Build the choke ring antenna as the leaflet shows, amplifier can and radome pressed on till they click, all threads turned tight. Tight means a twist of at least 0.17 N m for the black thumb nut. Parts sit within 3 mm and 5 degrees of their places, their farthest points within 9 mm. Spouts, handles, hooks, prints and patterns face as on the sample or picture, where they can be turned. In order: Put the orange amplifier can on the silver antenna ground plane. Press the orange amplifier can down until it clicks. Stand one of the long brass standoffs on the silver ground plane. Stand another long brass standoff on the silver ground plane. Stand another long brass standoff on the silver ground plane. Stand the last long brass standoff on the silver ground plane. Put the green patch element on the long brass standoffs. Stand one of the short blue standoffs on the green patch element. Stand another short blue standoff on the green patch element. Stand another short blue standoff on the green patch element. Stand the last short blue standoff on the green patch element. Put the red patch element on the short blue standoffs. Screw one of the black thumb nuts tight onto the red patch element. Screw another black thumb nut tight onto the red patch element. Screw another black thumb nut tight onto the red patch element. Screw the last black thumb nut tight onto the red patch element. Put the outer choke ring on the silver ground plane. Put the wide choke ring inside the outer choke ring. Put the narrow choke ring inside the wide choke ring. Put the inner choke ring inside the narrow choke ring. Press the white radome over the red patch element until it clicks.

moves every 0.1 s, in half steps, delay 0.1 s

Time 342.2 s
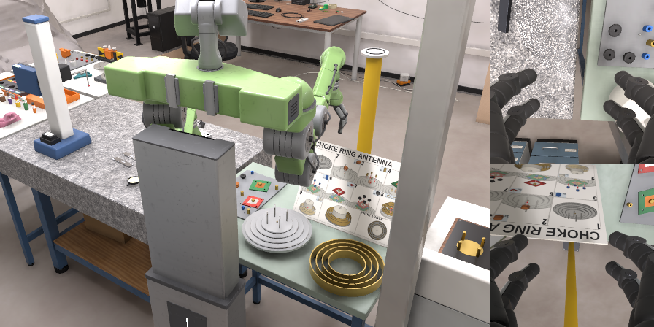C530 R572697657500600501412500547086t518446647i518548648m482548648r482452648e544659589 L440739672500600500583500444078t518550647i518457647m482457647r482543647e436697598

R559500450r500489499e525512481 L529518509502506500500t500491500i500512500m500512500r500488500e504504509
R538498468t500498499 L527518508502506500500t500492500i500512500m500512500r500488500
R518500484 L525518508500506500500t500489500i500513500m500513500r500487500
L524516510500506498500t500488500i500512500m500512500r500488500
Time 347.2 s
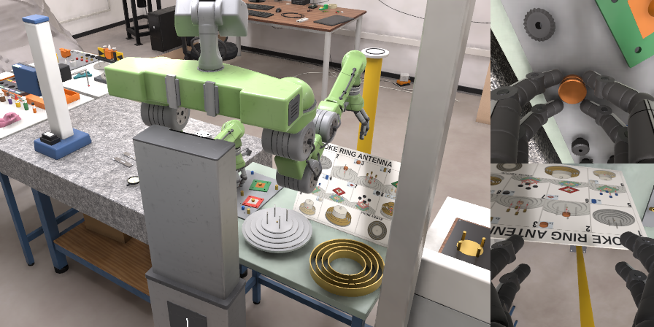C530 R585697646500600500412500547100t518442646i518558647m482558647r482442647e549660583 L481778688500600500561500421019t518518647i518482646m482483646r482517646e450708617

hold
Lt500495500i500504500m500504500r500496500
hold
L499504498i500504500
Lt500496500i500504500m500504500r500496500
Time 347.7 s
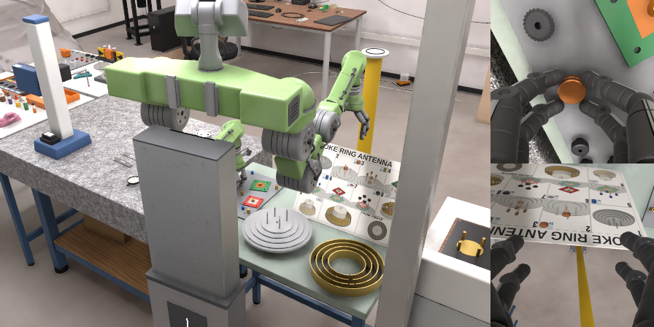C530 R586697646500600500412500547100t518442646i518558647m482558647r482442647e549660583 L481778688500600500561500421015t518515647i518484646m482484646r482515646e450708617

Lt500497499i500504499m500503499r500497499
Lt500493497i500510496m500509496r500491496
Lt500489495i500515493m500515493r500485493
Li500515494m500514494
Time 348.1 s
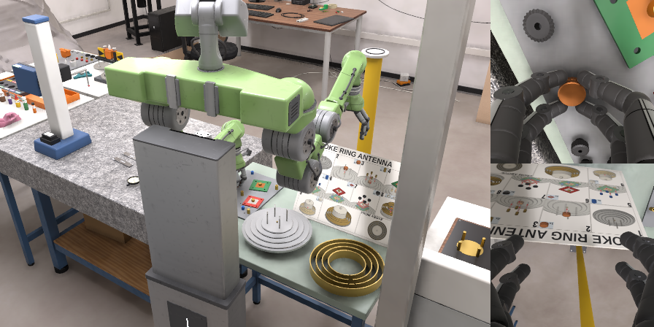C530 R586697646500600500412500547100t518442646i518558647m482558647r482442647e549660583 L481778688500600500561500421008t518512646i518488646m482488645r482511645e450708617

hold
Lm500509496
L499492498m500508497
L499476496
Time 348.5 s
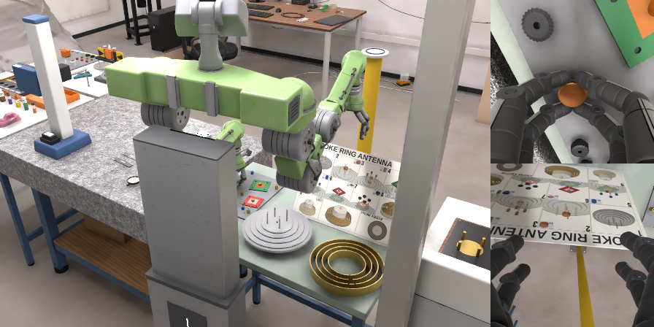C530 R586697646500600500412500547100t518442646i518558647m482558647r482442647e549660583 L481778688500600500561500421002t519509645i518491645m482493644r482508644e450708617

L505452489500502500500m500508496
Re501498502 L510430476500508500500e502494484
L519422455500512500500
L530424435500514500500
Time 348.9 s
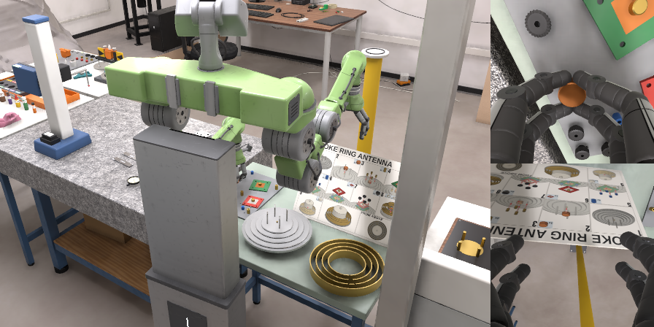C530 R585697646500600500412500547100t518442646i518558647m482558647r482442647e549660583 L482770686500600500560500420000t519508644i518491645m482494643r482508644e450707615

L537434420500514502500
L541444411498516501500
L543454405498516501500
L545460404498516500500
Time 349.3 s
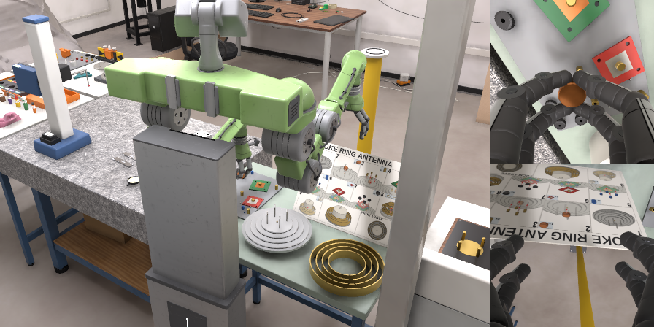C530 R585697646500600500412500547100t518442646i518558647m482558647r482442647e549660583 L487757674500600501552501415000t519508644i518492645m482494643r482508644e449704605

Re501498502 L546468402498516500500e494492457
L546472402498514500500e495492462
L546478400498514500500e494492466
L546482398498516500500
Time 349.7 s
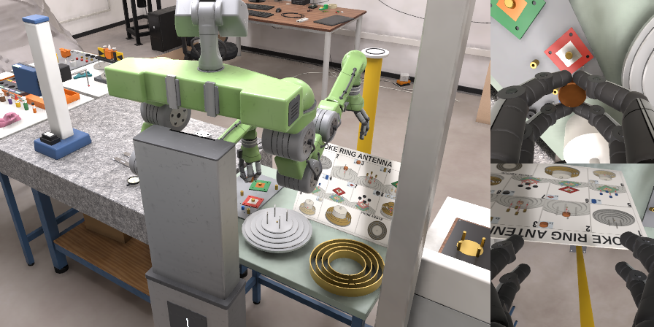C530 R586697646500600500412500547100t518442646i518558647m482558647r482442647e549659583 L498749652500600501542501409000t519508644i518492645m482494643r482508644e447702595

L546486398498516500500
L546488398498516500500
L546492398498516500500
L548494398498516500500
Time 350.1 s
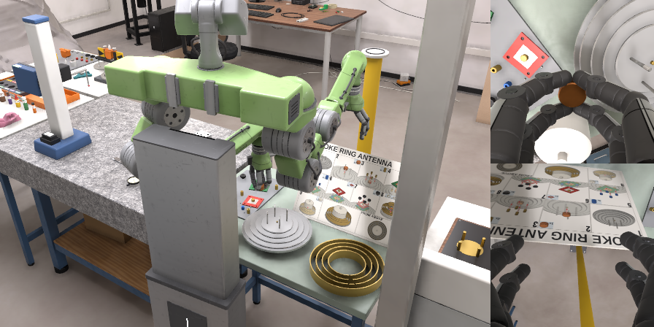C530 R586697646500600500412500547100t518442646i518558647m482558647r482442647e549659583 L507746632500600501531501405000t519508644i518492645m482494643r482508644e445700589

L546496400498514500500
L542498407498512500500e512498491
L534498424498512500500e514500493
L523500446498508500500e513500497
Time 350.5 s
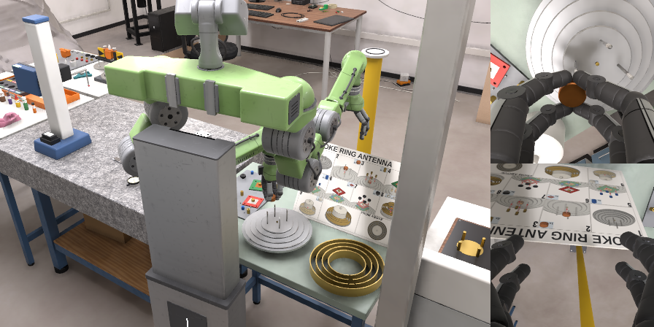C530 R586697646500600500412500547100t518442646i518558647m482558647r482442647e549659583 L517745612500600501522501402000t519508644i518492645m482494643r482508644e446699586

L514498468498504500500e509498498
L506500485
hold
hold
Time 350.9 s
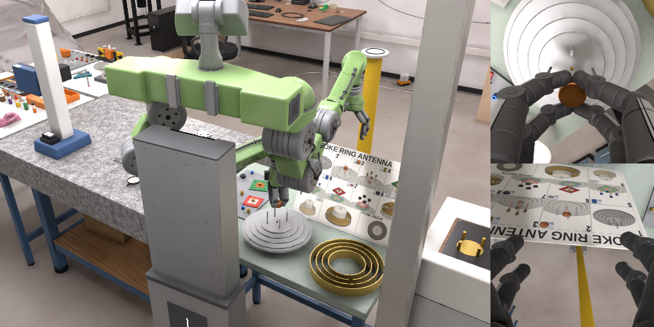C530 R586697646500600500412500547100t518442646i518558647m482558647r482442647e549659583 L521745605499600501518501402000t519508644i518492645m482494643r482508644e448699585

hold
L496512501
L495528503
L497542503500498500500
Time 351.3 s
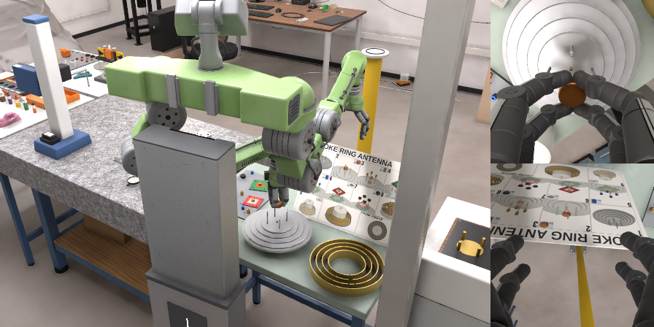C530 R586697646500600500412500547100t518442646i518558647m482558647r482442647e549659583 L520746605500600500518500402000t519508644i518492645m482494643r482508644e448699585

L498548500
L498550500
L499550498
L499542498500500498500
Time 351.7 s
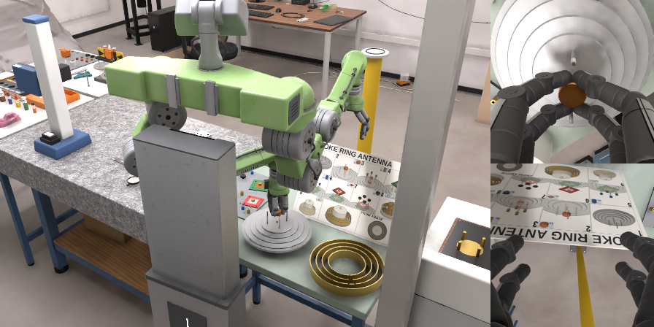C530 R586697646500600500412500547100t518442646i518558647m482558647r482442647e549659583 L520756605499600500519500402000t519508644i518492645m482494643r482508644e447703585

L499534498
L498518500
hold
hold
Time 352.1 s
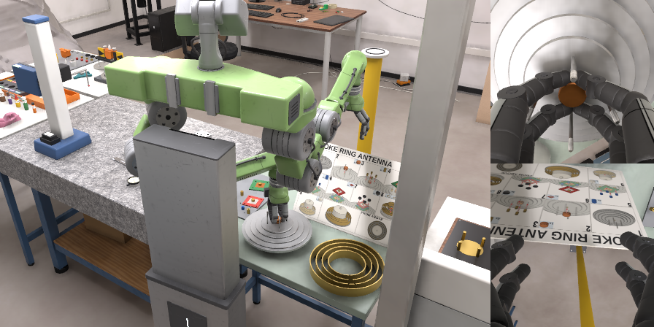C530 R586697646500600500412500547100t518442646i518558647m482558647r482442647e549659583 L520763605500600500519500402000t519507644i518492645m482494643r482508644e446706585

hold
Lt499495498i500509496m500506498r500491496
Lt499501500i500502498m500499500r500499499
Lt499508502i500493501m500491503r500507502
Lt500510502i500491502m500488503r500510502
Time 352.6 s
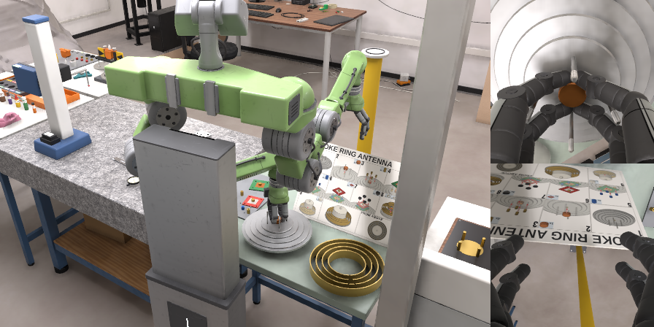C530 R586697646500600500412500547100t518442646i518558647m482558647r482442647e549659583 L520763605500600500519500402000t519508644i518491645m482494643r482508644e446706585

Lt500511502i500490502m500487504r500510502
Lt500506501
Lt500502501i500498501m500497501r500502501
Lt500499500
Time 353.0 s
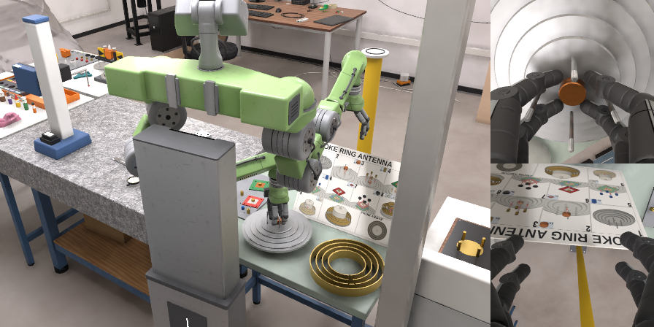C530 R586697646500600500412500547100t518442646i518558647m482558647r482442647e549659583 L520763605500600500519500402019t519518646i518483646m482483646r482517646e446706585

L496490499i500501500m500501500
L496474499
L499454498
L500438498e510480502
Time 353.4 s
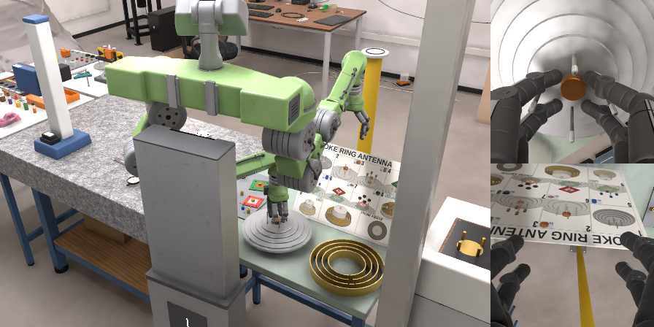C530 R586697646500600500412500547100t518442646i518558647m482558647r482442647e549659583 L520760605500600500519500402020t519518647i518482647m482482647r482518647e446705585

L498436500500510500500e510484502
L493450503500528500500e505488503
L488470506500552502500
L481488510500574502500
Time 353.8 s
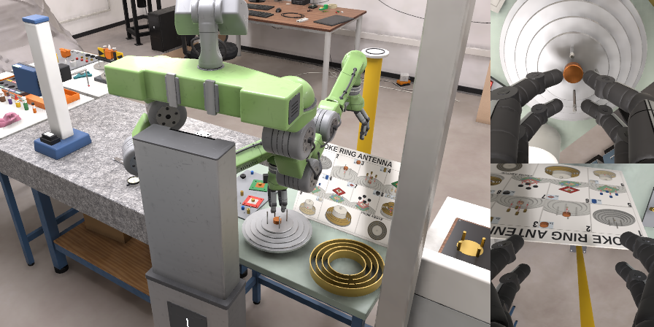C530 R586697646500600500412500547100t518442646i518558647m482558647r482442647e549659583 L520748606500600500506500400020t519518647i518482647m482482647r482518647e447702585

L479500511500586500500
L476502513500586500500
L484500508500564500500
L491500504500534500500
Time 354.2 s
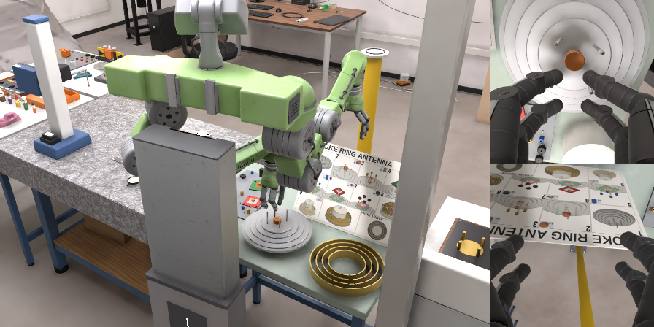C530 R586697646500600500412500547100t518442646i518558647m482558647r482442647e549659583 L516748608500600500450500413020t519518647i518482647m482482647r482518647e445704585

hold
hold
hold
Lt500495500i500505500m500506500r500494500
hold
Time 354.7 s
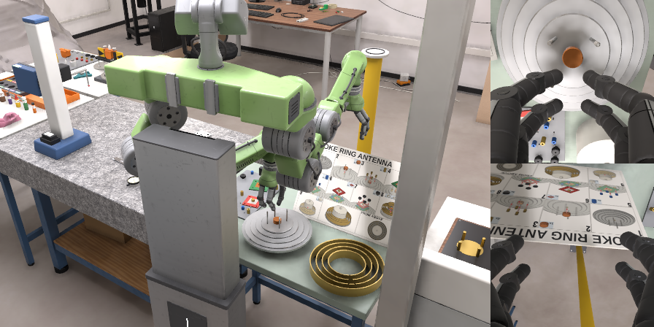C530 R586697646500600500412500547100t518442646i518558647m482558647r482442647e549659583 L515748609500600500443500418020t519518647i518482647m482482647r482518647e444704585

Lt500495500i500505500m500506500r500494500
L496502499t500495500i500505500m500506500r500494500
L499514498t500495500i500505500m500506500r500494500
L499528498t500495500i500505500m500506500r500494500
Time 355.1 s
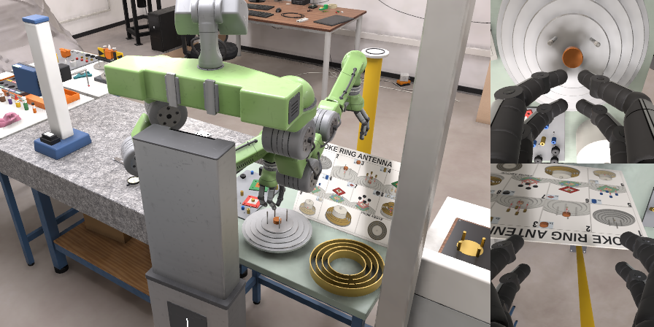C530 R586697646500600500412500547100t518442646i518558647m482558647r482442647e549659583 L515748609500600500443500418008t519512647i518488647m482488647r482512647e444704585

Re501498502 L498538500t500495500i500506500m500506500r500494500e500526500
Re503506503 L498542500t500495500i500505500e500518500
L498538500t500491496i500514494m500515493r500485493
L499530498t500478487i500532479m500533478r500467478
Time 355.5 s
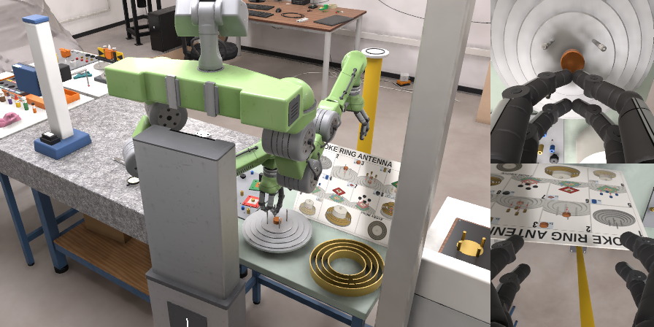C530 R586697646500600500412500547100t518442646i518558647m482558647r482442647e549660583 L515756609500600500443500418000t519507647i518493647m482493648r482507648e444708585

L497524497t500485492i500522488m500523487r500477487
L499520498t500491496i500515493m500515492r500484492
L497522497t500489495i500517492m500518491r500482491
L497528497t500475485i500535476m500536474r500464474
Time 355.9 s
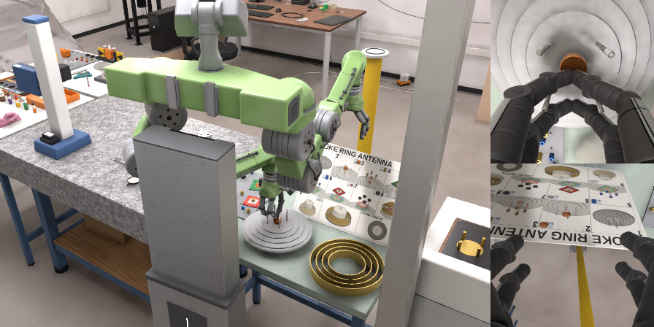C530 R586697646500600500412500547100t518442646i518558647m482558647r482442647e549660583 L515760609500600500443500418000t518505646i518495646m482495647r482505647e443709585

L499530498t500465473i500547457m500549455r500452455
L499528498m500548455r500452455
Li500547458
hold
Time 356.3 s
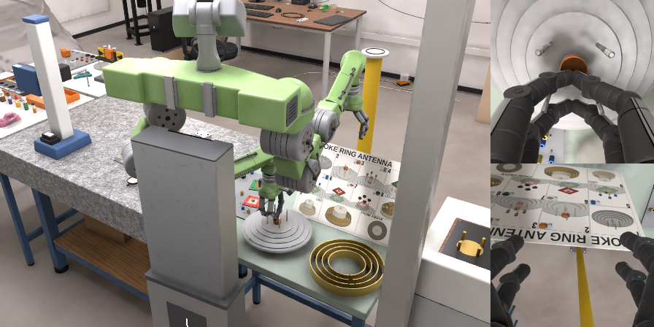C530 R585697646500600500412500547100t518442646i518558647m482558647r482442647e549660583 L516760609502600500443501418000t518504645i518495645m482496646r482505646e443710585

L497522497t500467475i500546460m500547457r500453457
L497508497t500476484i500536473m500537471r500463471
L497486497t500497496i500511493m500511491r500489491
L497454497t500512502i500490501m500489500r500511500
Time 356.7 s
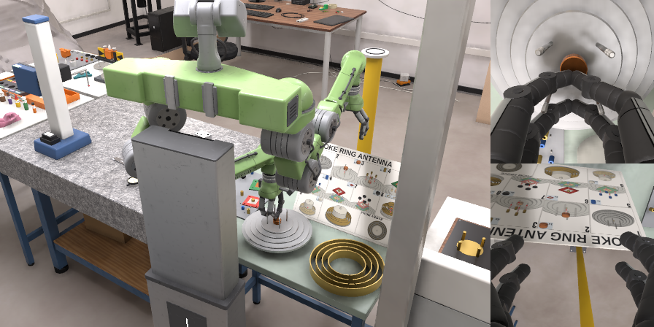C530 R585697646500600500412500547100t518442646i518558647m482558647r482442647e549660583 L516760609502600499443501418000t518504645i518495645m482496646r482505646e443710585

L496424501t500513502i500487502m500487501r500513501
L486428515502498500500i500487502m500488502
L476450533r500507501
L463470563500494502500
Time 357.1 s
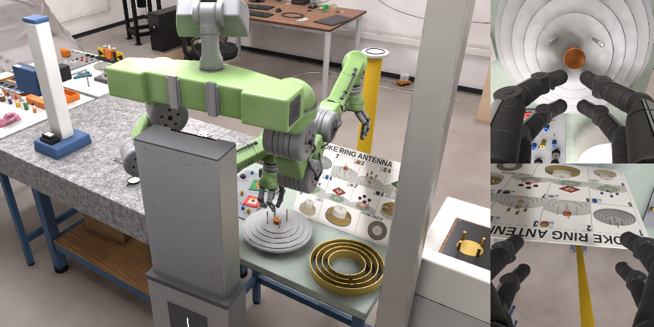C530 R586697646500600500412500547100t518442646i518558647m482558647r482442647e549660583 L515749610501600500444500417015t518516647i518485646m482485646r482515646e443704585

L453480588500492502500
L448492601500490502500
L445502602502492500500
L443512602502492500500
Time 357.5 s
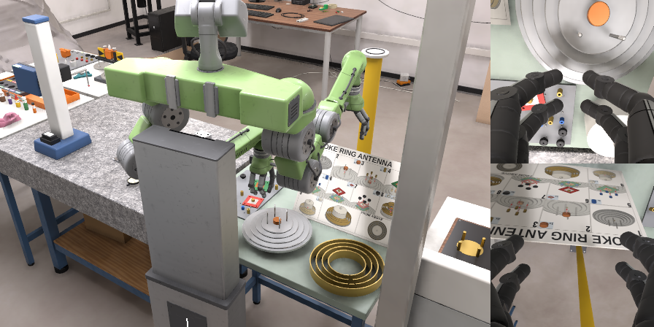C530 R586697646500600500412500547100t518442646i518558647m482558647r482442647e549660583 L506744626500600499448499415020t518518647i518482647m482482647r482518647e443702587

L444518600502490500500
L444526598502490500500
L447532596502492500500
L449542595502492500500
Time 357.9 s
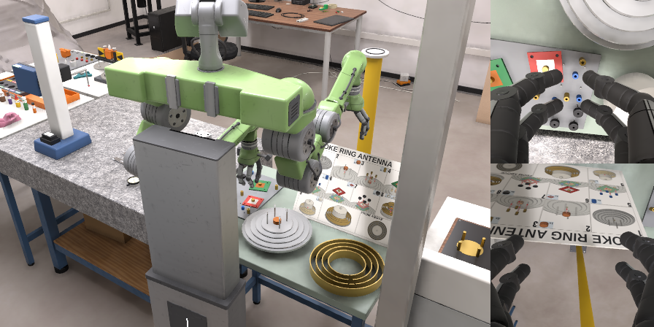C530 R586697646500600500412500547100t518442646i518558647m482558647r482442647e549660583 L497747644500600499453499412020t518518647i518482647m482482647r482518647e444704592

L452550591502490500500
L458562576502492500500
L466566560504492501500
L479560536
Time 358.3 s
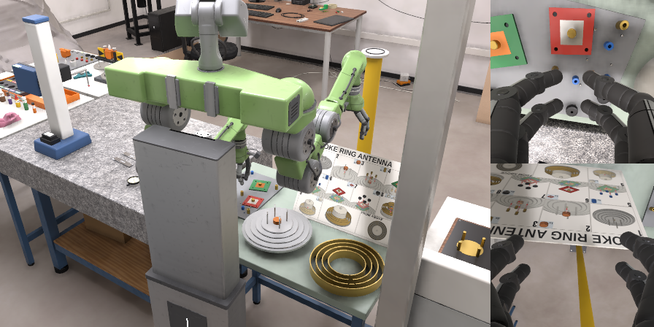C530 R586697646500600500412500547100t518442646i518558647m482558647r482442647e549660583 L487756663500600499459499409020t518518647i518482647m482482647r482518647e446708601

L490544516504496499500
L497524503
hold
hold
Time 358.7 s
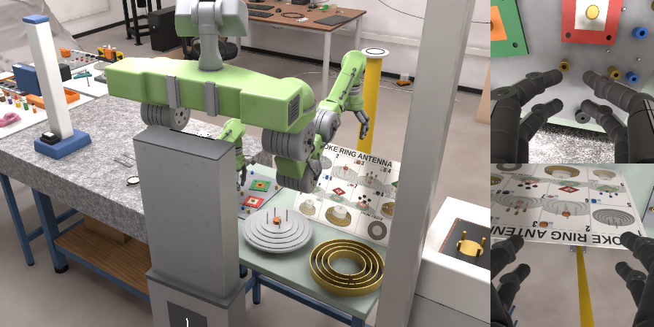C530 R585697646500600500412500547100t518442646i518558647m482558647r482442647e549660583 L483768670500600500462500408020t518518647i518482647m482482647r482518647e446712602

hold
L505508505
L507516512
L506526512
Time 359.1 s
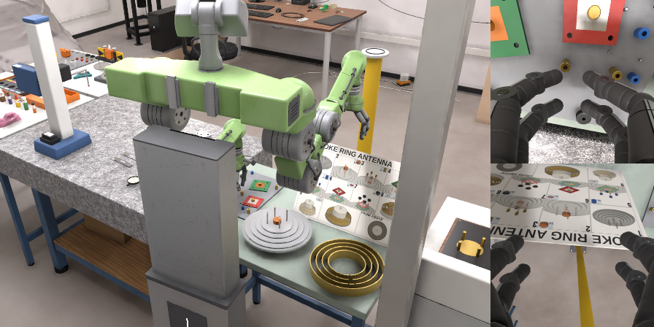C530 R586697646500600500412500547100t518442646i518558647m482558647r482442647e549660583 L483768671500600500462500408020t518518647i518482647m482482647r482518647e446712603

L501530504
L500530500500500500500
L499524498
L499514498
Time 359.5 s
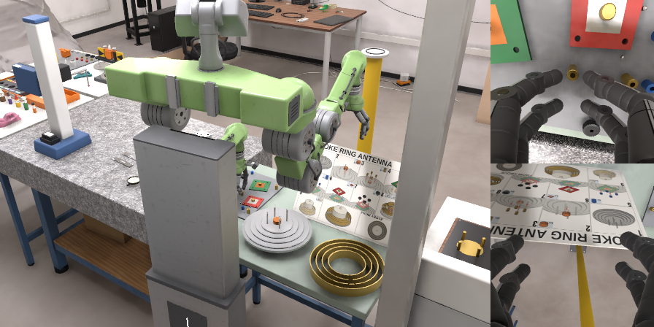C530 R586697646500600500412500547100t518442646i518558647m482558647r482442647e549660583 L484774672500600500462500408020t518518647i518482647m482482647r482518647e447713604

hold
hold
hold
Lt500494500i500505500m500506500r500495500
hold
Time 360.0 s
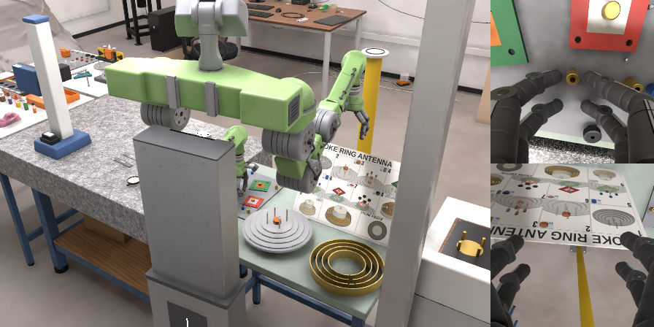C530 R586697646500600500412500547100t518442646i518558647m482558647r482442647e549660583 L484776672500600500462500408020t518518647i518482647m482482647r482518647e447714604

Lt500494500i500505500m500506500r500495500
Lt500494500i500505500m500506500r500495500
Lt500499500i500501500m500506500r500495500
Lm500506499r500495500
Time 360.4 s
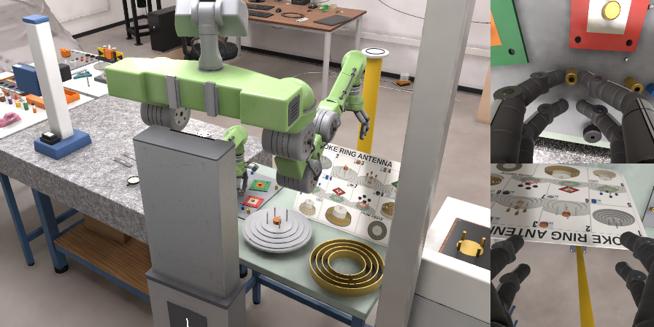C530 R586697646500600500412500547100t518442646i518558647m482558647r482442647e549660583 L484776672500600500462500408010t518512647i518486647m482489647r482513647e447714604

Li500500499m500506499r500495500
Lr500495500
Lt500495498i500505498m500503498r500497498
Lt500493497i500509497m500506497r500494497
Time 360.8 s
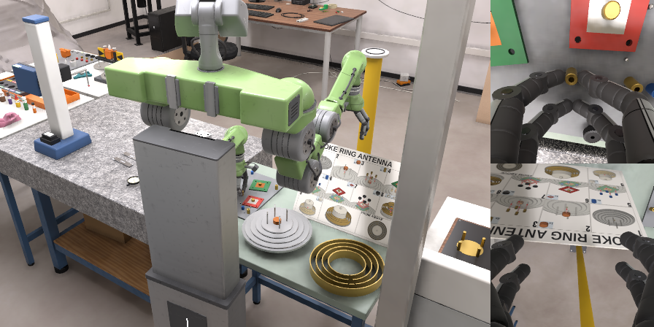C530 R586697646500600500412500547100t518442646i518558647m482558647r482442647e549660583 L484776672500600500462500408011t518512647i518485647m482494647r482508647e447714604

L500488498
L500472498
L503448488500496500500
L508426473500488500500
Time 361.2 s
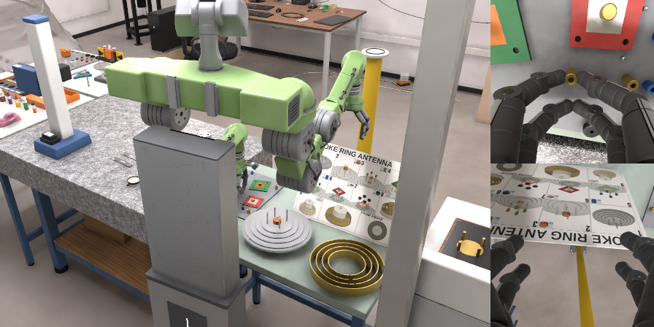C530 R586697646500600500412500547100t518442646i518558647m482558647r482442647e549660583 L484773672500600500462500408008t518511647i518486646m482495646r482507646e447713604

L514416450500482500500
L523420429500478500500
L527432412498476500500
L531442402498476500500e486476456
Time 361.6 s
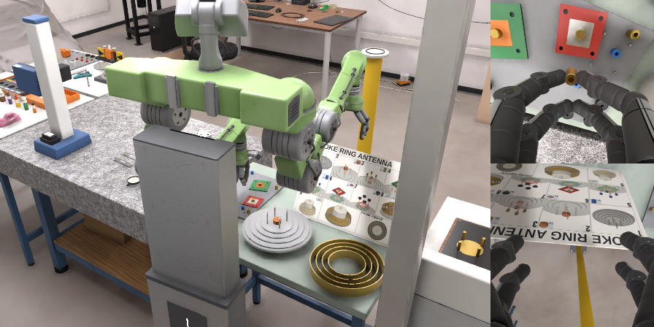C530 R586697646500600500412500547100t518442646i518558647m482558647r482442647e549660583 L488757662500600501474501403008t518511647i518486646m482495646r482507646e445708599

L532452397498478501500e483482457
L535462395498478501500
L535472393498476500500
L534478389498476500500
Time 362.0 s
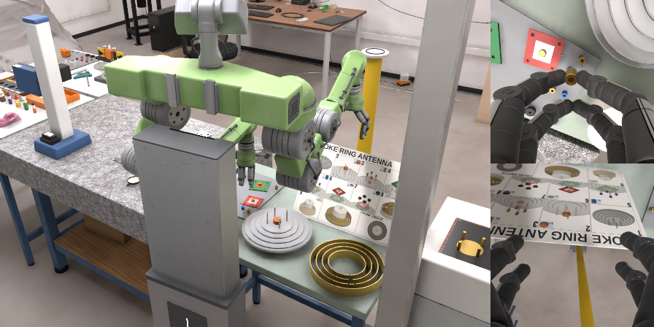C530 R586697646500600500412500547100t518442646i518558647m482558647r482442647e549659583 L494748641500600501490501401008t518511647i518486646m482495646r482507646e442704589

L535482387498476500500
L535488387498476500500e481488483
L536494391498478500500e488500491
L532498397496478499500e493504496
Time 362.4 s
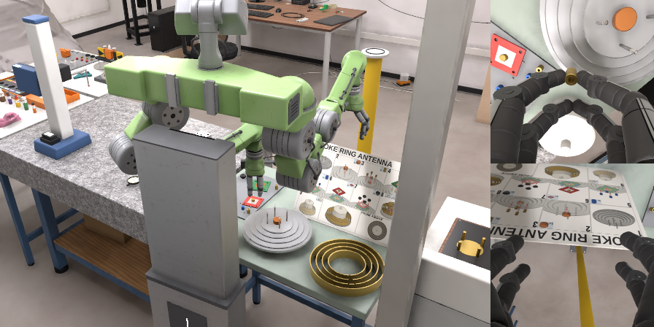C530 R586697646500600500412500547100t518442646i518558647m482558647r482442647e549660583 L502744619500600501507501400008t518511647i518486646m482495646r482507646e436699583

L526500414496482499500e497500497
L519500437498488500500
L511500462498492500500
hold
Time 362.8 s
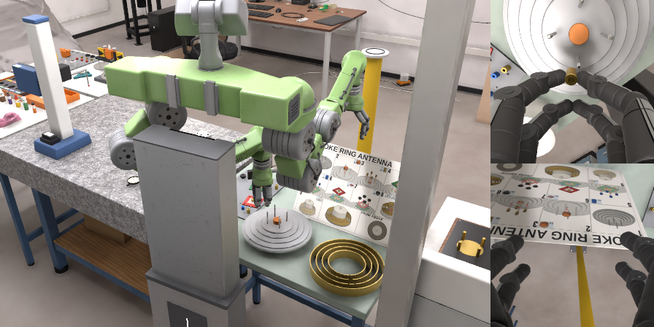C530 R586697646500600500412500547100t518442646i518558647m482558647r482442647e549660583 L506744605500600501517501401008t518511647i518486646m482495646r482507646e435700582

hold
hold
L499512496
L499524494
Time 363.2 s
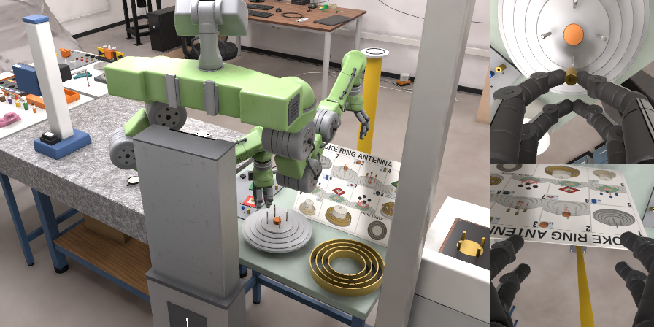C530 R586697646500600500412500547100t518442646i518558647m482558647r482442647e549660583 L507744603500600500519500402008t518511647i518486646m482495646r482507646e435699582

L499526496
L499520498
L499524498
L498532500
